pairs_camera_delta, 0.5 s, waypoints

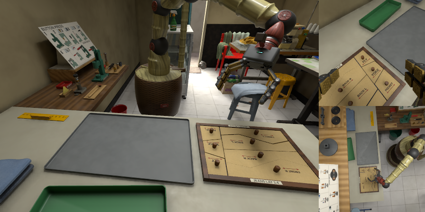R 262 -36 512, -51 86 1, -66 -40 63, 132. Camera 470, -1 -84 -55

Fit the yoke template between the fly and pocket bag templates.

done
